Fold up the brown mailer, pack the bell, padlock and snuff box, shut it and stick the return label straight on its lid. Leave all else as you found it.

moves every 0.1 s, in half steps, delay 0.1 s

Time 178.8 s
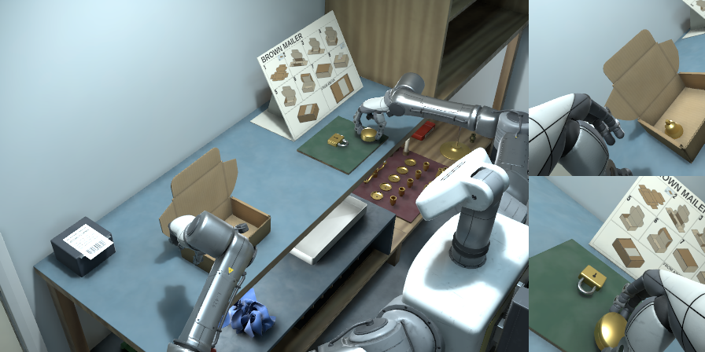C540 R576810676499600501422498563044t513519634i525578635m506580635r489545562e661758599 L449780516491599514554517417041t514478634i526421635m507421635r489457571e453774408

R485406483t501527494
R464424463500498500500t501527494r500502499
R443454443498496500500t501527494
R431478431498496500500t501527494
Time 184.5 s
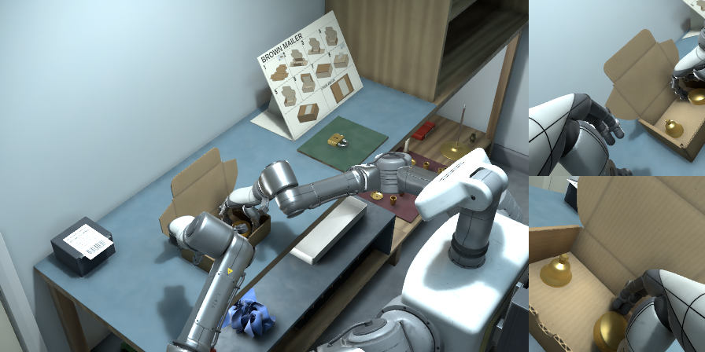C540 R474811574498600501410498543065t512510634i525591635m507591635r489543572e580781594 L448780516491599514554517418041t514478634i526421635m507421635r489457571e453773408

R523406522500510498500
R537438545500522498500
R550468564500532500500
R556488573500538500500
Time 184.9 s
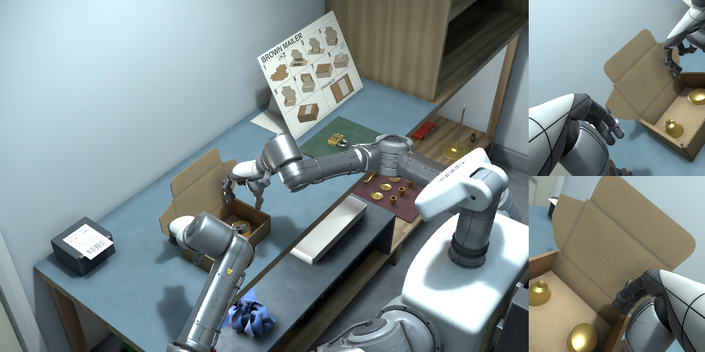C540 R480795581498600501415498553065t512510634i525591635m507591635r489543572e583774598 L448780516491599514554517418041t514478634i526421635m507421635r489457571e453773408

R558492577500540500500i500501500m500501500
R559494579500540498500
R561494580500540498500t500499500
R560494577502540498500e538490515
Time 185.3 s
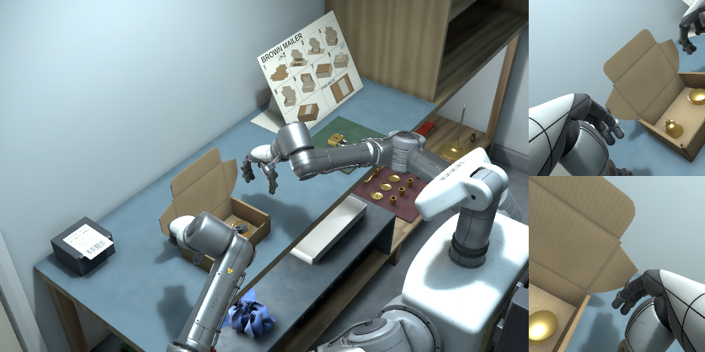C540 R492794597498600501434498575065t512510634i525592635m507592635r489543572e592774601 L448780516491599514554517418041t514478634i526421635m507421635r489457571e453773408

R560496577502540498500i500501500m500501500
R559494579500540498500
R559494579500538500500t500499500
R559494579502538500500
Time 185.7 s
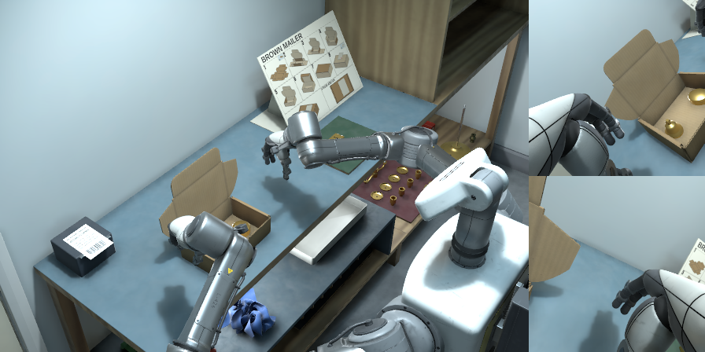C540 R504793614499600501458499591067t512509634i526593635m507593635r489543572e600772604 L448780516491599514554517418041t514478634i526421635m507421635r489457571e453774408

R560496577502540498500
R558494577500540498500e523490506
R558494577500540498500i500501500m500501500e521488506
R560494577502540500500e517490505
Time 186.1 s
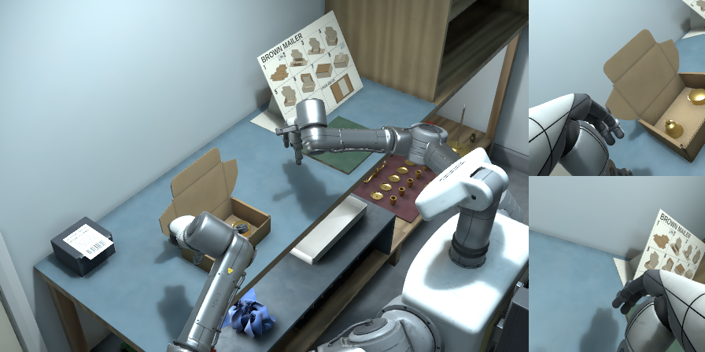C540 R516792630499600501485499599068t512509634i526593635m507593635r489543572e606770605 L448780516491599514554517418041t514478634i526421635m507421635r489457571e453773408

R560494577502540500500t500499500e513490504
R560494577500538498500e510488504
R558494577500538498500i500501500m500501500e504488503
R558494577502540500500e502490502
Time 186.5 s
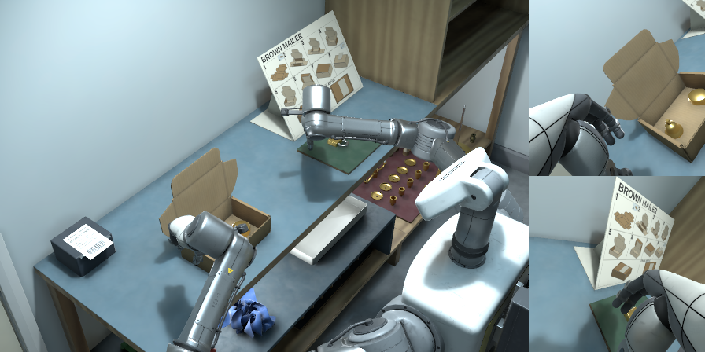C540 R528791647500600501513499599069t512508634i526594635m507594635r489543572e609768606 L448780516491599514554517418041t514478634i526421635m507421635r489457571e453773408

R558492577502540500500t500499500e498490502
R558492575502538498500e491484503
R558492575502538498500
R558492577502540498500
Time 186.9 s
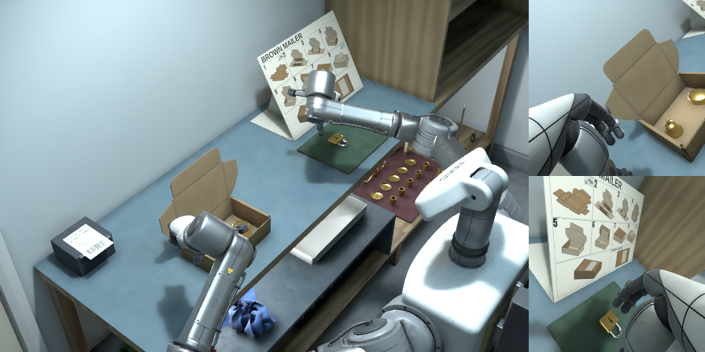C540 R540790663501600501540499591070t512508634i526594635m507594635r489543572e609765607 L448780516490599514554517418041t514478634i526421635m507421635r489457571e453773408

R554494572502538500500
R535494543502522500500
R514496513502508498500
hold
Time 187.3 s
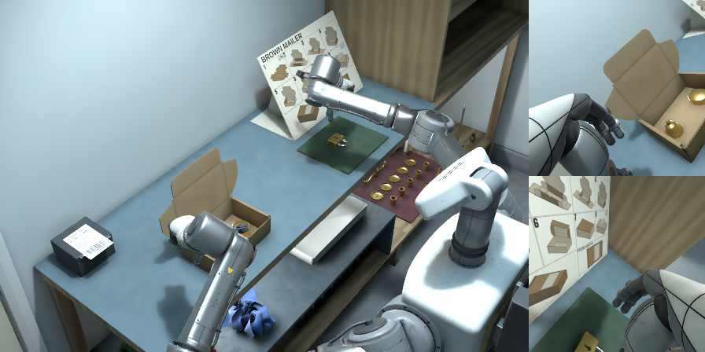C540 R549789676501600500559499581070t512508634i526594635m507594635r489543572e606762607 L448780516491599514554517417041t514478634i526421635m507421635r489457571e453773408

hold
hold
hold
R498498498
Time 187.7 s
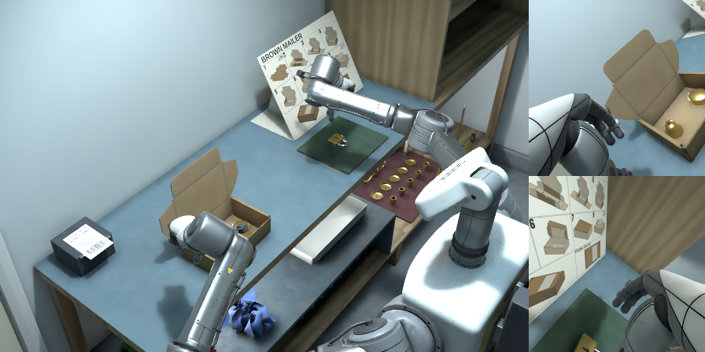C540 R549789675502600501559498581070t512508634i526594635m507594635r489543572e606763607 L448780516491599514554517417041t514478634i526421635m507421635r489457571e453773408

hold
R499498496
hold
hold
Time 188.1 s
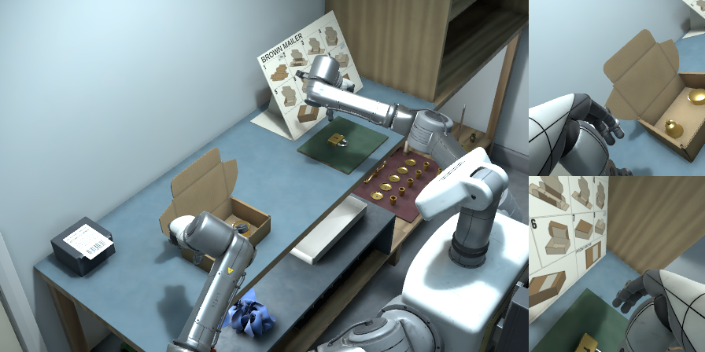C540 R549789675502600501559498581070t512508634i526594635m507594635r489543572e606763607 L448780516491599514554517417041t514478634i526421635m507421635r489457571e453773408

hold
R505544497500502500500
R507592495500504500500
R507618495e508556489
R503610496e504548489
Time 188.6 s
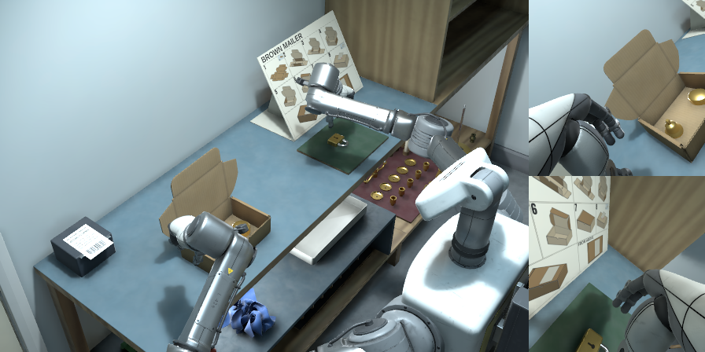C540 R549802675502600501560498580071t512508634i526594635m507594635r489543572e607770605 L448780516491599514554517418041t514478634i526421635m507421635r489457571e453774408

R503578496
R503542496502502502500
R503514496
R501504496
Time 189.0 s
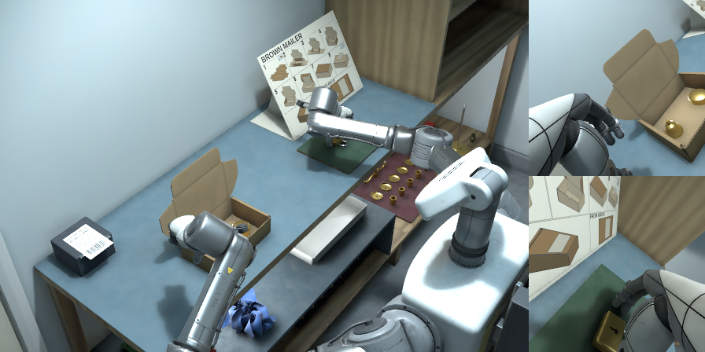C540 R550816675501600502561498579071t512508634i526594635m507594635r489543572e608776604 L448780516491599514554517418041t514478634i526421635m507421635r489457571e453774408

hold
Rt500502500i500498500m500498500
Rt501505500i500495500m500495500
Ri500495500m500495500
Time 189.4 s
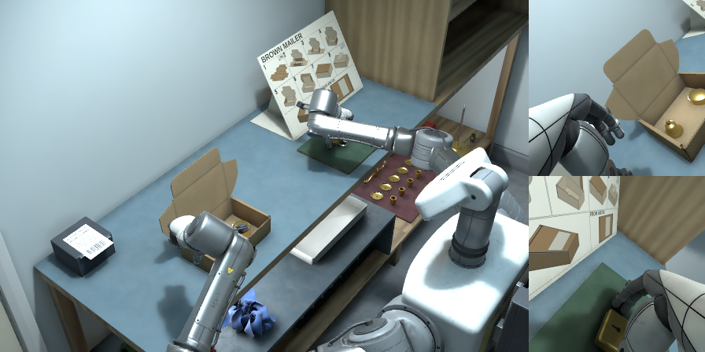C540 R549817675501600502561498579067t512509634i526592635m507592635r489543572e608776604 L448780516491599514554517417041t514478634i526421635m507421635r489457571e453774408

Rt501505500i500495500m500495500
Rt501505500i500495500m500495500
Ri500495500m500495500
Rt501504500i500495500m500495500
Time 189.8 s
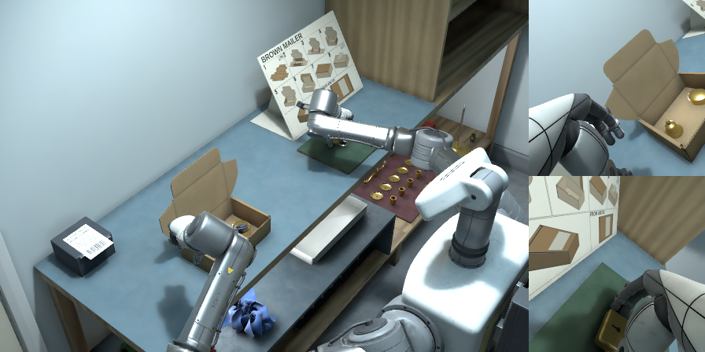C540 R549817675501600502561498579054t513515634i526586635m507586635r489543572e608776604 L448780516491599514554517417041t514478634i526421635m507421635r489457571e453774408

Rt501504500i500495500m500495500
Ri500495500m500495500
Rt500499500i500495500m500495500
Rt500504500i500498500m500498499
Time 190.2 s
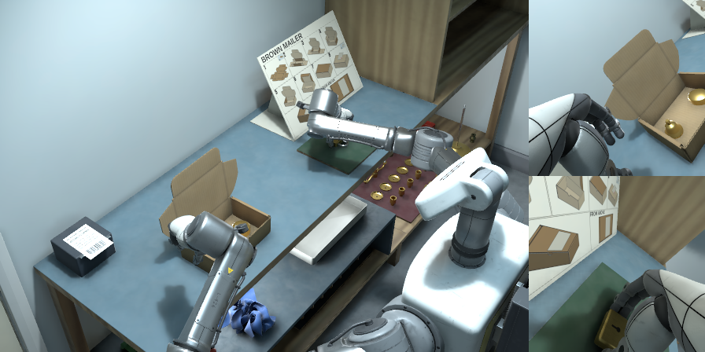C540 R550817675501600502561498579048t513517634i526581636m507581636r489543572e608776604 L448780516491599514554517417041t514478634i526421635m507421635r489457571e453774408

Rt501515498i499495499m500494498r500500497
R500496498t502525495i499491498m500491497
R502482498t502527494i499489498m499489497r500500497
R502470498t502527494i499487497m499487496r500500497
